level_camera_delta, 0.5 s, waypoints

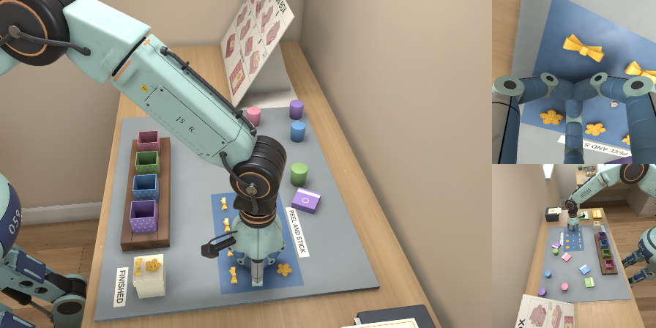R 25 664 461, 1 100 0, -1 0 100, 0, tips 0 -7 130, 6 3 130, -6 3 130. Base. Camera 673, 1 66 75, 100 -1 0

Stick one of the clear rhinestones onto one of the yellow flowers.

R500502500500500500500t500507496i490494493m510494493 B500500500
